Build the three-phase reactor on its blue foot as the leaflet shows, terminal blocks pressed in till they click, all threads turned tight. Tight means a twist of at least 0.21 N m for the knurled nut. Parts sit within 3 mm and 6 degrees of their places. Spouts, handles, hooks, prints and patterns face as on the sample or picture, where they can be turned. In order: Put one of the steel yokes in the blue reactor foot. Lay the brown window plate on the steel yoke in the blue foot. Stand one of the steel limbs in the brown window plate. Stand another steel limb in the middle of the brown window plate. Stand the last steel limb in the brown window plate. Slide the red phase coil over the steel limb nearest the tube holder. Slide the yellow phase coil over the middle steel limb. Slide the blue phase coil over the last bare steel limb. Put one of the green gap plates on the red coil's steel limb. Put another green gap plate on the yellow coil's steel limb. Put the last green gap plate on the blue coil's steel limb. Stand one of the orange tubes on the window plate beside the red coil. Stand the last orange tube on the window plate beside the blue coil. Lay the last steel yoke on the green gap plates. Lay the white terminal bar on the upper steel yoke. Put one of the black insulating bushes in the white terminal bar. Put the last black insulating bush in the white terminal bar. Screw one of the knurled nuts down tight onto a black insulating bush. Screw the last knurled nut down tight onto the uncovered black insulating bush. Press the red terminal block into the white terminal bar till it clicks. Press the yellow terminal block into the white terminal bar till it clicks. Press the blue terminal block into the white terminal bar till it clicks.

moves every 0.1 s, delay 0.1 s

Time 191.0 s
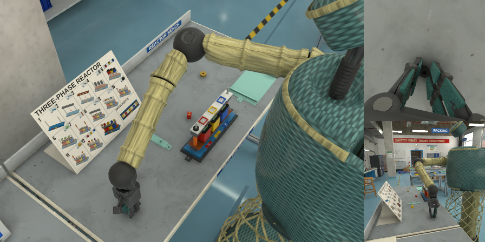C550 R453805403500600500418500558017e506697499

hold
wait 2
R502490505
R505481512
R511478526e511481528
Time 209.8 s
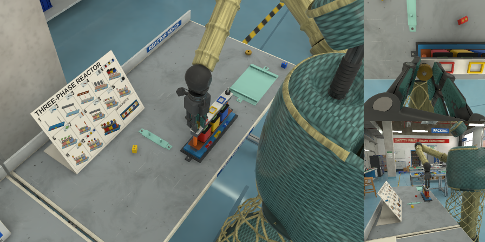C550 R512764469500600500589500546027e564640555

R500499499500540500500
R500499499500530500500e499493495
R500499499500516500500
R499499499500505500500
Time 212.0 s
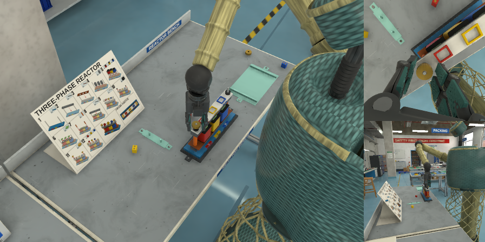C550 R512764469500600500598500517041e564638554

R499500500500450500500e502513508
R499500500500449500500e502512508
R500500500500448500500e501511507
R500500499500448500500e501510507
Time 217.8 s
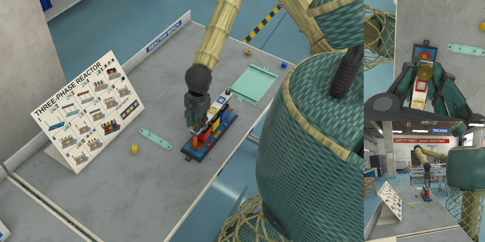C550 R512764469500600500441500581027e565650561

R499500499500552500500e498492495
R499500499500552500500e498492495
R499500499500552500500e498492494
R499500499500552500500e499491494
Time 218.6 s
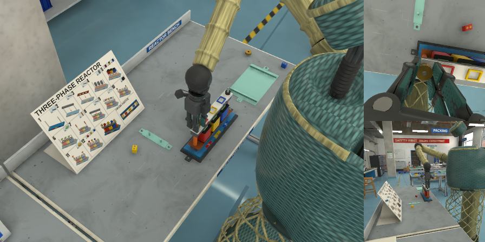C550 R512765469500600500581500559027e564642556

R499500499500549500500e498490492
R499500499500540500500
R499500499500529500500e499494495
R500500499500515500500
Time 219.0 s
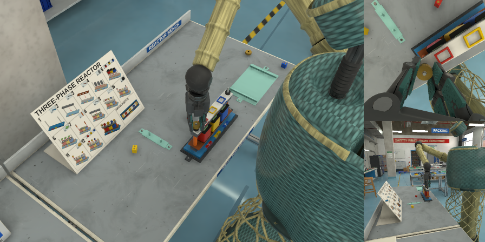C550 R512765469500600500600500497027e563638553

hold
hold
R499500499500500500514
hold
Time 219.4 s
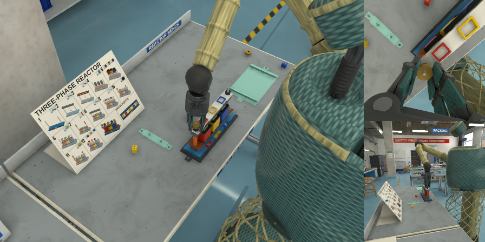C550 R512765469499600500599501489028e563637553

R500500500
hold
R500499500500496500500
R500499500500482500500e500505503
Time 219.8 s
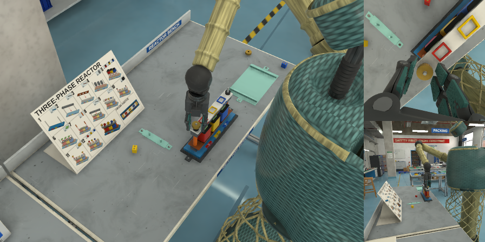C550 R512765469499600500599501489041e563637553

R500500500500467500500e500509505
R500501500500456500500e501511507
R500500500500450500500e501511507
R500500500500448500500e501511507
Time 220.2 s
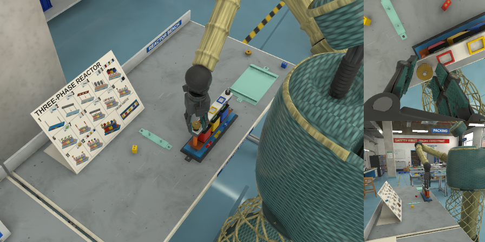C550 R512765469500600500591500541041e564642556

R500500499500448500500e501510506
R500500499500448500500e501510506
R500500500500448500500e501510506
R500500500500448500500e501509505
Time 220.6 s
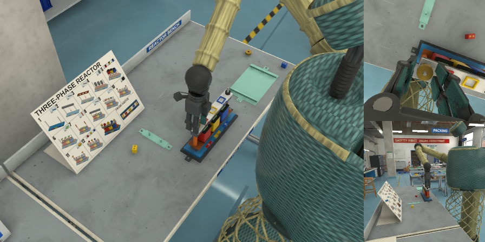C550 R512765469500600500536500593041e565646559

R500500500500448500500e501509505
R500500499500448500500e501509505
R500500499500448500500e501508505
R500500500500448500500e501507504
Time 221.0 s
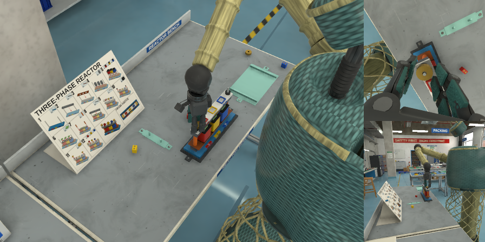C550 R512765469500600500460500592041e565650561

R500500500500447500500e501507504
R500500499500447500500e501507504
R500500499500448500500e501507504
R500500500500448500500e501507504
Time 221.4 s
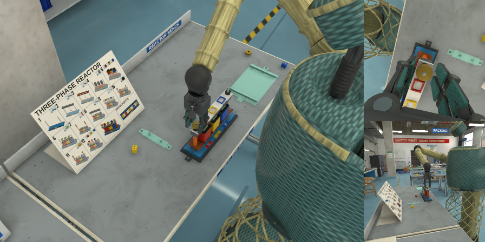C550 R512765469500600500407500536041e565653562

R500500500500448500500e501506504
R500500500500448500500e501506504
R500500500500447500500
R500500500500447500500e501506503
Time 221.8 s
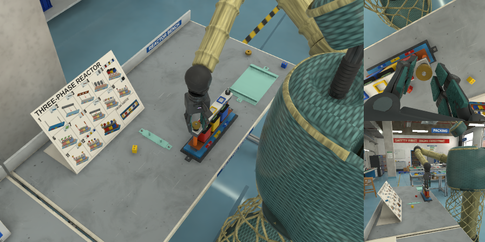C550 R512765469500600500409500460041e566655564

R500500499500448500500
R500500499500448500500e500507503
R499499500500448500500
R500500500499448500500e502507503
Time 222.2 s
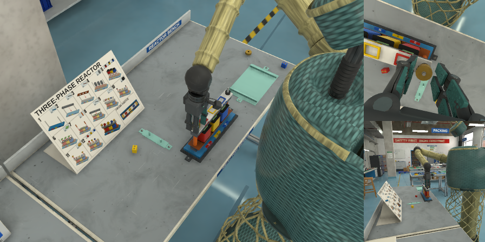C550 R512765469500600500464500407041e566657565

R500500500499448500500e502507503
R500500500500448500500e501507503
R500500500500451500500
R500500499500460500500e500503501
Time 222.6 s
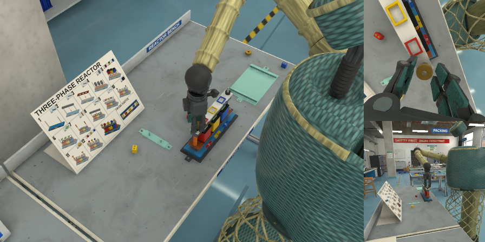C550 R512765469500600500540500408041e566660566

R500500499500471500500
R500500500500485500500
R500500500
hold
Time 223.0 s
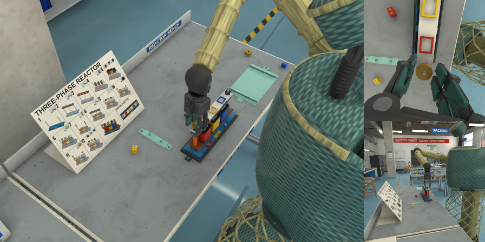C550 R512765469500600500570500428041e566660566

R500500499500500500476
hold
hold
hold
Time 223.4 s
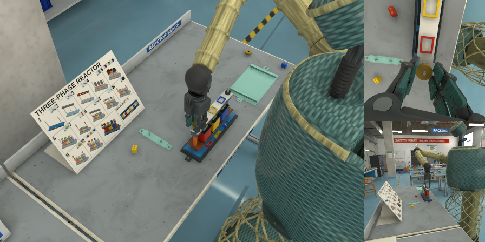C550 R512765469500600500570500428027e566660566

R500500499500504500500e500503501
R500500499500518500500e500501501
R500500499500533500500e500498500
R500500499500544500500e500496499
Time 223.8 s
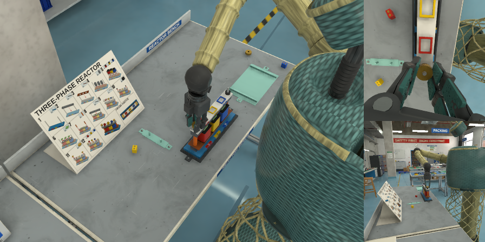C550 R512765469500600500555500417027e566660566

R500500499500550500500e500496498
R500500499500552500500e499494497
R500500499500553500500e499495498
R500500499500552500500e499496498
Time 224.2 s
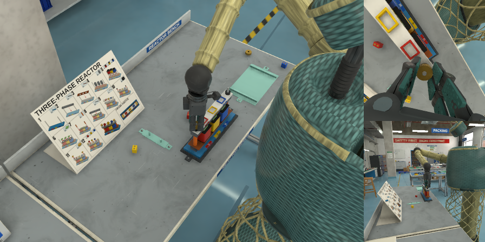C550 R512765469500600500484500401027e566658565

R500500499500552500500e499495497
R500500499500552500500e499494497
R500500499500552500500e499495497
R500499499500553500500e499496497
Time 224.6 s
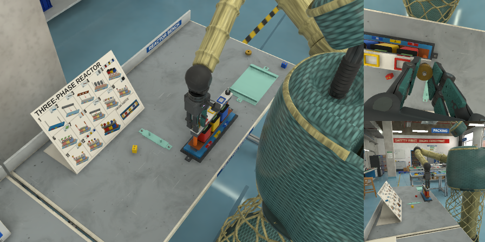C550 R512765469500600500419500441027e566656564

R500499499500553500500
R500499499500552500500e498494495
R499499499500552500500
R499499499500552500500e498494496
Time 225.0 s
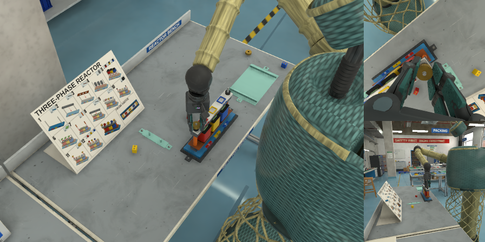C550 R512765469500600500401500515027e566653563

R499499499500553500500e498496496
R499499499500552500500
R499499499500552500500e499492496
R499499499500552500500e499494497
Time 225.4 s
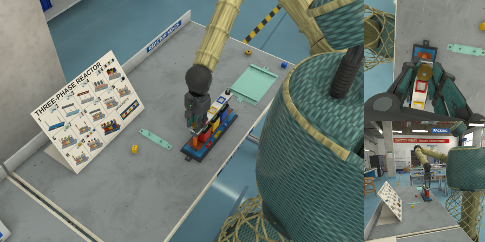C550 R512765469500600500440500580027e565650561

R499499499500553500500e499493496
R499499499500553500500
R499499499500552500500e499491495
R499499499500552500500e499493496
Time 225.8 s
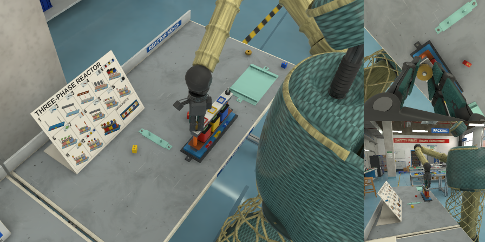C550 R512765469500600500515500599027e564646559

R499499499500552500500e499492495
R499499499500552500500e499491494
R499499499500552500500e499490494
R499499499500552500500e498489493
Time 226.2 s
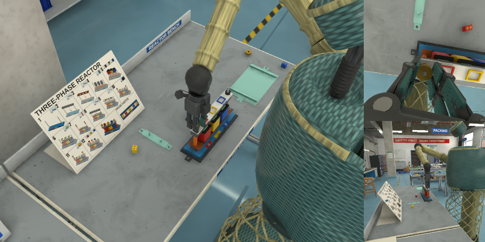C550 R512765469500600500580500560027e564643556

R499499499500550500500e499489493
R499499499500541500500
R500499499500529500500e499494496
R500499499500515500500
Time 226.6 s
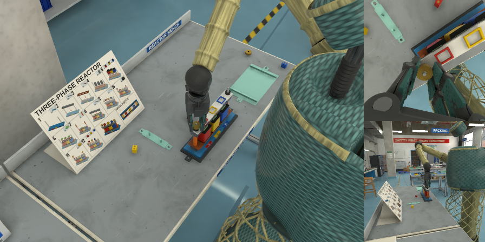C550 R512765469500600500600500498027e563639554

hold
hold
R499499499500500500513
hold
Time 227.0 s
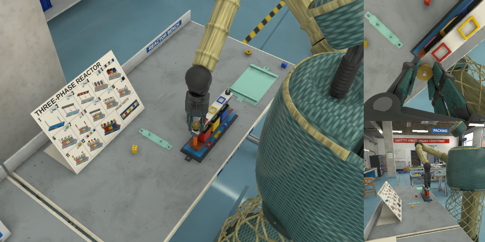C550 R512765469500600500599500489027e563639554

hold
hold
R501500500500496500500
R501500500500482500500e502505504
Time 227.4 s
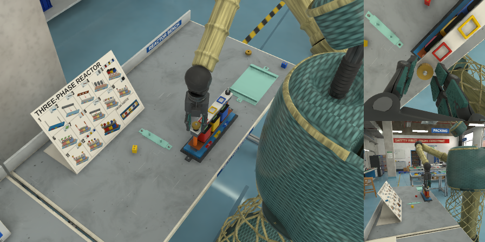C550 R511765469500600500599500490040e563638554

R500500500500466500500
R499500500500456500500e502510508
R500500500500450500500e502512509
R500500500500448500500e501511507
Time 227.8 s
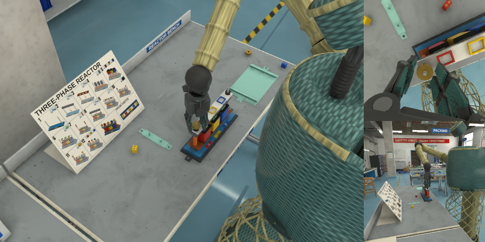C550 R511765469500600500591500541040e564643557

R500500500500448500500e501509506
R500500499500448500500e501510506
R500500499500448500500e501509505
R500500500500447500500e501508505
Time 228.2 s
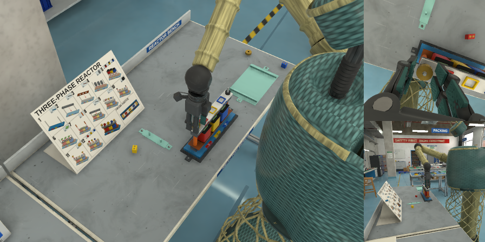C550 R512765469500600500535500594040e564647559

R500500500500448500500e501508505
R500500500500448500500e501508504
R500500500500448500500e501508504
R500500500500448500500e501508504
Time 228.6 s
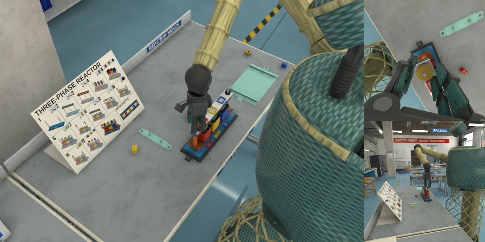C550 R512765469500600500459500591040e565650561

R500500499500448500500e501507504
R500500499500448500500e500507503
R500500499500447500500e501507505
R500500500500447500500
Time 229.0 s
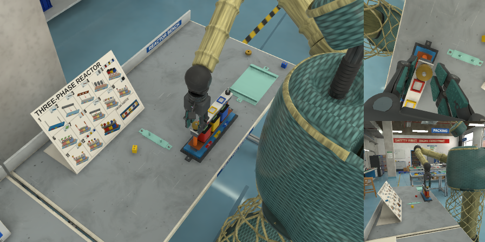C550 R512765469500600500407500536040e565653563

R500500500500448500500e501506503
R500500500500448500500
R500500500500448500500e501507504
R500500500500447500500
